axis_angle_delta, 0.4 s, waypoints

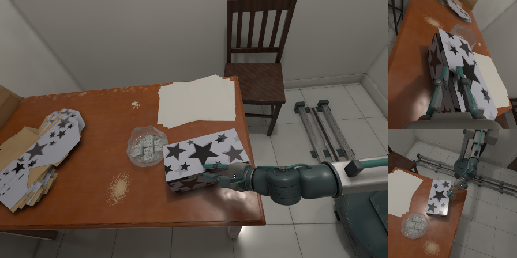R 912 -82 132, 78 -42 -46, -10 -82 57, 16. Camera 891 168 714, 9 -58 -81, -99 2 -13

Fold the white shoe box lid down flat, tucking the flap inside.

position: 0.0 0.0 -0.3
